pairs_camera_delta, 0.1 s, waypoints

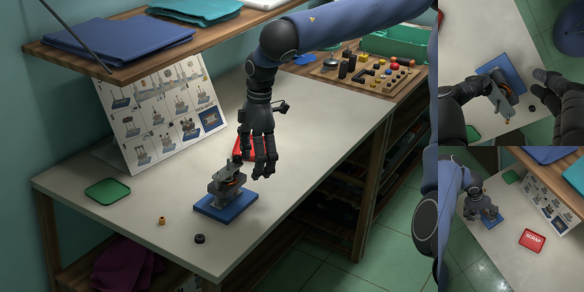R 88 41 1457, -4 86 50, 36 48 -80, 72, tips 0 -48 177, 15 46 178, -15 47 178. Base. Camera 904, 3 -86 -50

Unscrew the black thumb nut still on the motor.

position x=-25 y=-8 z=+13 rotation rx=+0.6 ry=+0.4 rz=+0.2 grip=+1 thumb thumb_x=+0 thumb_y=+1 thumb_z=+0 index index_x=+0 index_y=+0 index_z=+0 middle middle_x=+0 middle_y=+0 middle_z=+0 | base forward=+0 left=+0 turn_left=+0.0
